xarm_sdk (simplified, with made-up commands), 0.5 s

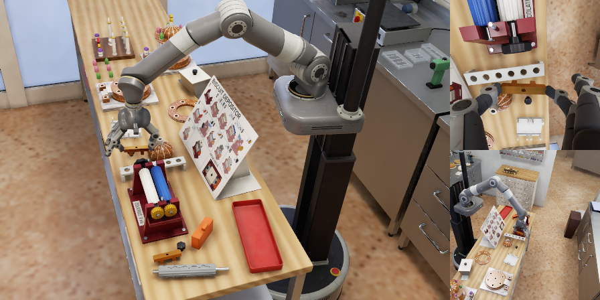R 695 74 142, 3 0 -100, 100 2 3, 84, tips 0 -58 176, 30 99 175, 0 49 178, -30 99 175. Base. Camera 625 1538 1333, -14 -76 -64, -99 13 5
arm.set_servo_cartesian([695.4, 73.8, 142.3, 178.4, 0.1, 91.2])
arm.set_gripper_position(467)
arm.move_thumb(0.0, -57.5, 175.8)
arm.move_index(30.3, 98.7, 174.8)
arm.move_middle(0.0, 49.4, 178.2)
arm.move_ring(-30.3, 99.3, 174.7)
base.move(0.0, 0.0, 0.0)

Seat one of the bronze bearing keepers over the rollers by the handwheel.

arm.set_servo_cartesian([660.3, 155.2, 220.6, 178.7, 0.3, 99.2])
arm.set_gripper_position(385)
arm.move_thumb(0.0, -38.3, 174.1)
arm.move_index(30.3, 94.7, 176.1)
arm.move_middle(0.0, 20.4, 172.2)
arm.move_ring(-30.3, 96.2, 175.7)
